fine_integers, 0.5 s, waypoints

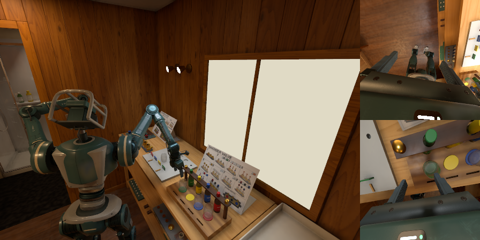R 93 -528 164, 7 -16 -98, -91 -41 0, 70. L 400 116 435, 0 0 -100, 0 -100 0, 110. Base. Camera -835 -391 893, 93 -15 -34, -16 -99 0
9284,-52761,16404,25543,-16423,2270,6998,40013,11629,43486,-31414,-21,-9,11000,0,0,0

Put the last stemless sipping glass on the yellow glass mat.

28359,-47514,14802,25480,-16580,2227,6998,40019,11627,43470,-31422,-20,-3,11000,-17,-12,-2
